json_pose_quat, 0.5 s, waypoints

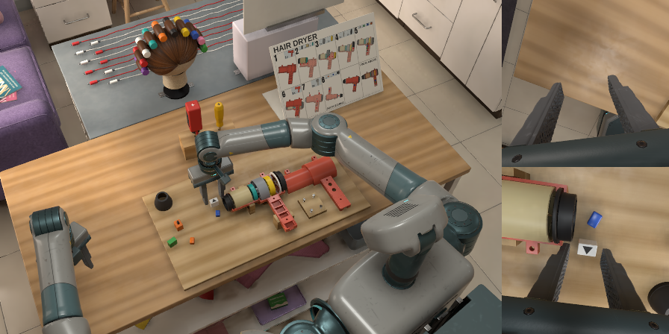R 680 61 47, 0 0 -100, 20 98 0, 44. L 618 526 181, 0 0 -100, 35 -94 0, 63. Base. Camera -149 546 1502, 47 -36 -80, -61 -80 0
{"right": {"position": [0.680, 0.061, 0.047], "rotation": [0.000, 0.102, 0.995, -0.001], "gripper": 0.044}, "left": {"position": [0.618, 0.526, 0.181], "rotation": [0.001, -0.984, -0.176, 0.001], "gripper": 0.063}, "base": [0.000, 0.000, 0.000]}

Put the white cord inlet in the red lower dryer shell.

{"right": {"position": [0.680, 0.061, 0.038], "rotation": [0.001, 0.102, 0.995, -0.001], "gripper": 0.019}, "left": {"position": [0.617, 0.526, 0.181], "rotation": [-0.001, -0.984, -0.178, 0.003]}}
